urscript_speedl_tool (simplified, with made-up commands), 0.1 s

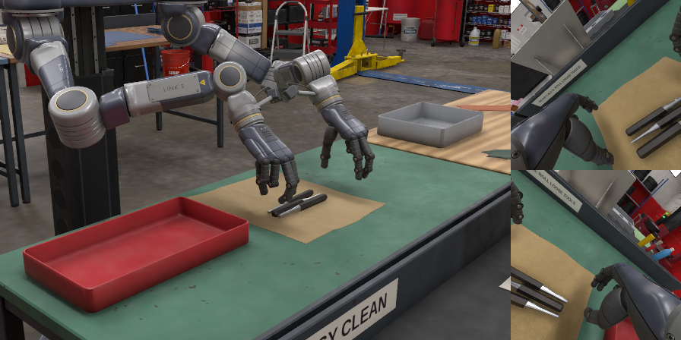R 42 447 1195, 0 100 0, 72 0 -70, 40, tips 15 19 124, 23 74 125, 6 74 125, -10 40 66, -21 39 59. L 199 447 1357, 0 100 0, -72 0 70, 86, tips 15 4 125, 23 -95 127, 6 -98 125, -10 -40 66, -21 -39 60. Base. Camera 520, 0 32 95, 100 -1 0

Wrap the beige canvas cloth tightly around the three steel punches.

right: speedl(in_tool([0.007, 0.060, 0.026, 0.00, 0.00, 0.00]), a=5)
right: rq_move(149)
right: set_thumb([0.000, 0.000, 0.000])
right: set_index([0.000, 0.000, 0.000])
right: set_middle([0.000, 0.000, 0.000])
right: set_ring([0.000, 0.000, 0.000])
right: set_little([0.000, 0.000, 0.000])
left: speedl(in_tool([-0.011, -0.050, 0.032, -0.05, 0.00, 0.00]), a=5)
left: rq_move(75)
left: set_thumb([0.001, -0.046, 0.002])
left: set_index([0.004, 0.050, 0.000])
left: set_middle([0.000, 0.049, -0.003])
left: set_ring([0.000, 0.000, 0.000])
left: set_little([0.000, 0.000, 0.000])
set_base([0.000, 0.000, 0.00])
